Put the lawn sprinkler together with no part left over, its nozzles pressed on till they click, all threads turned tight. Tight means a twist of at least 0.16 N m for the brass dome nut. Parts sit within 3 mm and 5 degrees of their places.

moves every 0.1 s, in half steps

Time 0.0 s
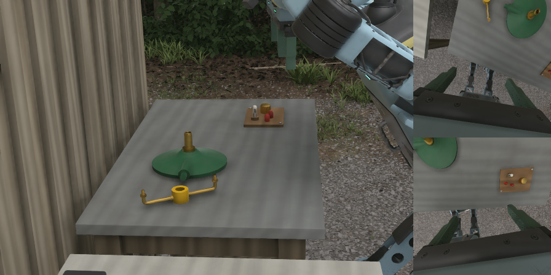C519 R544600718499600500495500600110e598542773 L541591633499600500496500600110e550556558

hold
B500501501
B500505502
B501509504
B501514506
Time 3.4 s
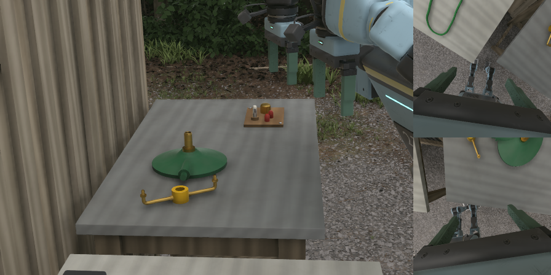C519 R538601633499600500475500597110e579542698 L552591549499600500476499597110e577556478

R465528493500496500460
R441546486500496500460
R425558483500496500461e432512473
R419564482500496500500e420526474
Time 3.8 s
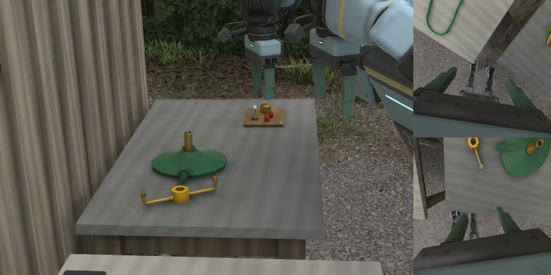C519 R526609631500600500472500596064e569543694 L552591549499600500476500597110e577556478

R417564482500496500500
R415564482500494500500e427530467
R416566480500494502500e425540469
R416566480500494502500e426548471
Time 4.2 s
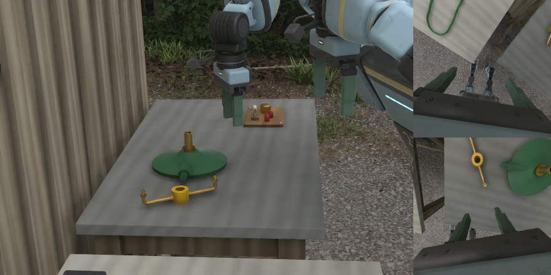C519 R506625626500600500468500595054e553550687 L552591549499600500476500597110e577556478

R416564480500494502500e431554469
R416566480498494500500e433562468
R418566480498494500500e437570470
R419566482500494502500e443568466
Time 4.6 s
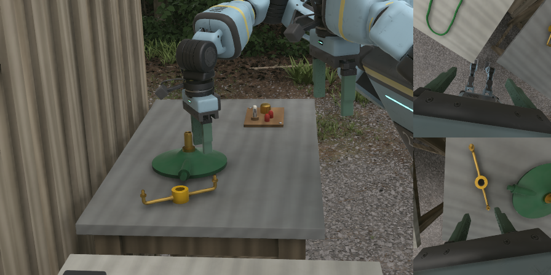C519 R488640622501600500464500593054e538563680 L552591549499600500476500597110e577556478

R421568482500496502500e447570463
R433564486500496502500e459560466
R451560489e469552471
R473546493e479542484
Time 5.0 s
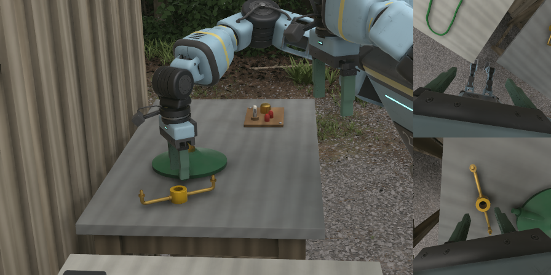C519 R477652620501600500462500593054e529576672 L552591549499600500476500597110e577556478

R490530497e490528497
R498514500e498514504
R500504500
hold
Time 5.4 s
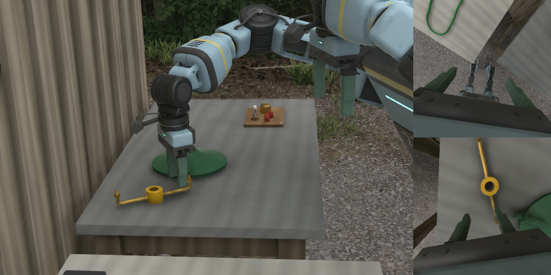C519 R475656619500600500462500593054e527580672 L552591549499600500476499597110e577556478

hold
hold
B501499500
B508496504
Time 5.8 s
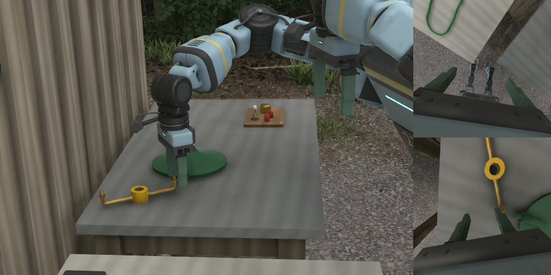C519 R475656619500600500462500593054e527580672 L552591549499600500476499597110e577556478

B519490509
B525486512
B522488510
B511494504
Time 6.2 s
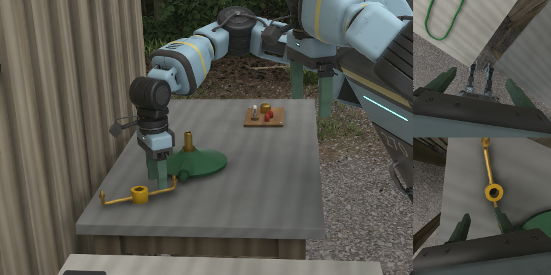C519 R463657617501600500459500591054e515580671 L541592550500600500473500596110e570556479

hold
hold
hold
hold
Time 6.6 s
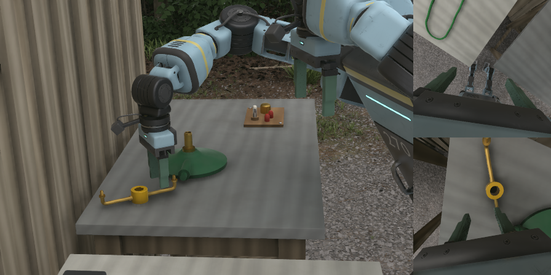C519 R464656617500600500459500591054e515580671 L543591550499600500473499596110e570556479

hold
hold
R498498502
R481502508500494500500
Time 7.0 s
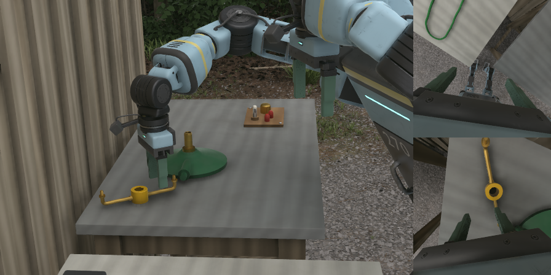C519 R463656618500600500459500591054e515580671 L543591550499600500473499596110e570556479

R462508515500486500500
R450512519500484500500
R450518519500484500500
R465532513
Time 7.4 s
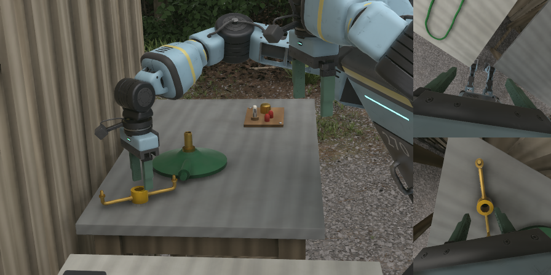C519 R454659622500600500449500586054e513584668 L543591550499600500473500596110e570556479

R481542506500496502500
R492538503
R498526502
hold
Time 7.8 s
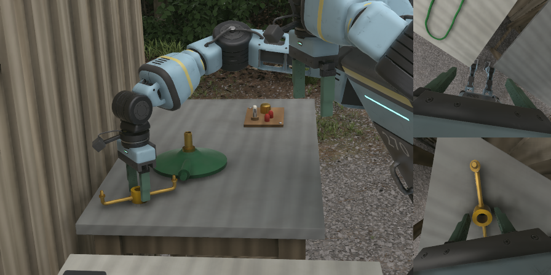C519 R452666622500600500448500586054e511588666 L543591550499600500473500596110e570556479

R500504500
hold
hold
R500498500500500500460
R500498500500500500460
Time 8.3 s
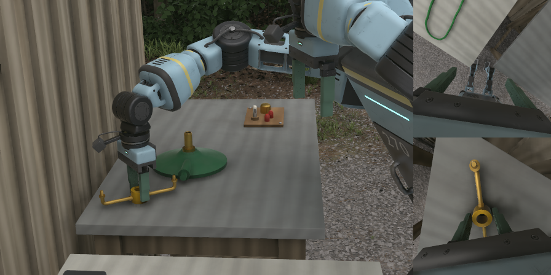C519 R452667622499600500448500586040e511588666 L543591550499600500473499596110e570556479

R500500500500500500460
R500500500500500500490
R500496500500500500490
R500478500500498500490
R502452502500494500500
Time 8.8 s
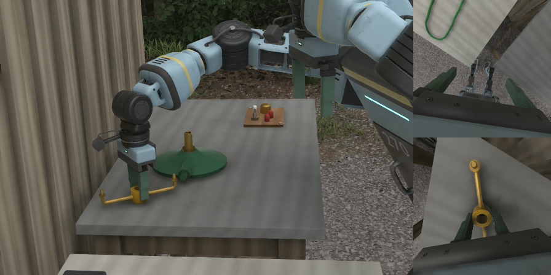C519 R452665622499600500448500585039e512588666 L543591550499600500473500596110e570556479

R507424511500488500500
R514406525500484498500
R526410549500480498500
R536424568500478500500
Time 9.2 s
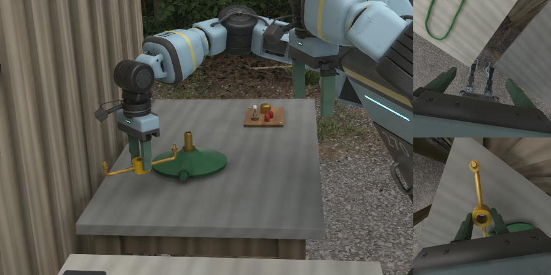C519 R455647628500600500438500579039e516579674 L543591550499600500473499596110e570556479

R544446585500476500500
R549464593500476498500
R553482595500476498500
R551492595500476500500e560522588
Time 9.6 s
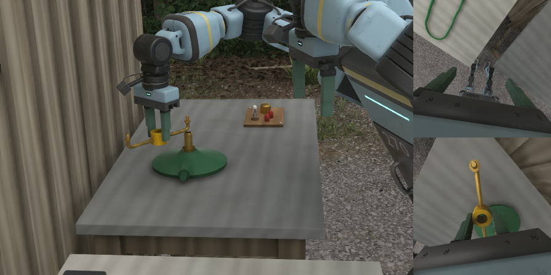C519 R465638647500600500425500566039e527576693 L543591550499600500473499596110e570556479

R551498597500476498500
R551500597500478498500
R548500587500480500500
R539502572500484500500
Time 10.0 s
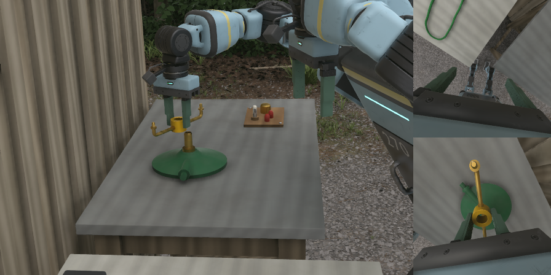C519 R475638665500600500416500554039e541583709 L543591550499600500473499596110e570556479

R526508549500490498500
R513510527
R505508511502498500500
R502506502
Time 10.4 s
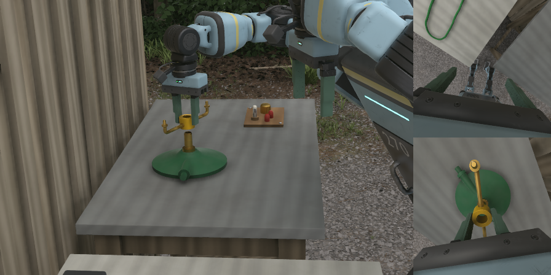C519 R480640675500600500413501549039e547587714 L543591550499600500473499596110e570556479

hold
hold
hold
R500510502
